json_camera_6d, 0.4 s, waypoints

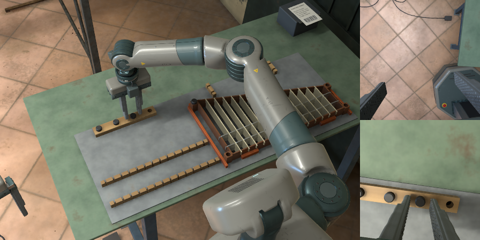R -156 -26 1558, 0 61 79, 90 -35 27, 36. L -427 247 1101, 0 62 79, 79 -49 38, 128. Base. Camera 1257, 0 -62 -79
{"right": {"position": [-0.156, -0.026, 1.558], "rotation": [-0.438, -0.708, 0.554, 0.899, -0.347, 0.266], "gripper": 0.036}, "left": {"position": [-0.427, 0.247, 1.101], "rotation": [-0.615, -0.619, 0.488, 0.788, -0.486, 0.377], "gripper": 0.128}, "base": [0.000, 0.000, 0.000]}

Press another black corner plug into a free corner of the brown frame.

{"right": {"position": [-0.156, -0.019, 1.568], "rotation": [-0.437, -0.709, 0.554, 0.899, -0.347, 0.267], "gripper": 0.036}, "left": {"position": [-0.427, 0.247, 1.101], "rotation": [-0.615, -0.619, 0.488, 0.788, -0.485, 0.378], "gripper": 0.128}, "base": [0.000, 0.000, 0.000]}
